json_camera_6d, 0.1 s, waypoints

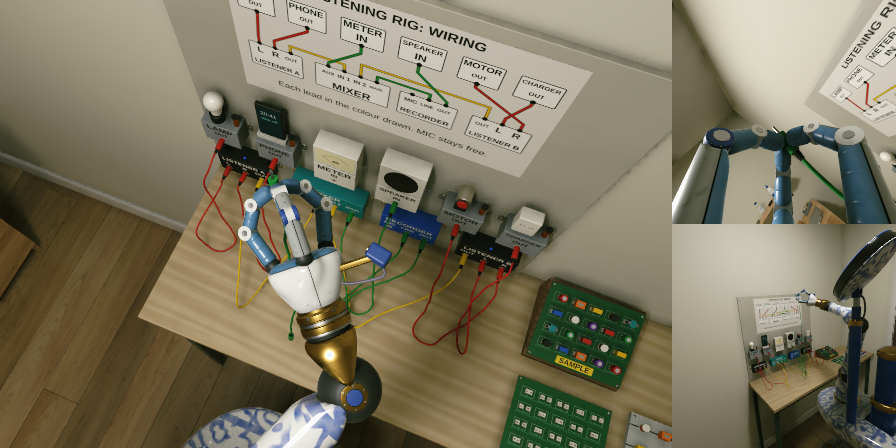R -70 -46 637, -34 -94 -2, -15 3 99, 7, tips 0 -9 130, 12 5 133, -11 5 133. Base. Camera 1282, 1 -38 -93
{"arm": {"position": [-0.070, -0.046, 0.637], "rotation": [0.928, -0.343, 0.149, -0.147, 0.031, 0.989], "gripper": 0.007, "thumb": [0.000, -0.009, 0.130], "index": [0.012, 0.005, 0.133], "middle": [-0.011, 0.005, 0.133]}, "base": [0.000, 0.000, 0.000]}

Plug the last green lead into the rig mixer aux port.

{"arm": {"position": [-0.070, -0.046, 0.637], "rotation": [0.928, -0.343, 0.149, -0.147, 0.032, 0.989], "gripper": 0.000, "thumb": [0.000, -0.008, 0.130], "index": [-0.001, 0.003, 0.124], "middle": [0.001, 0.002, 0.124]}, "base": [0.000, 0.000, 0.000]}
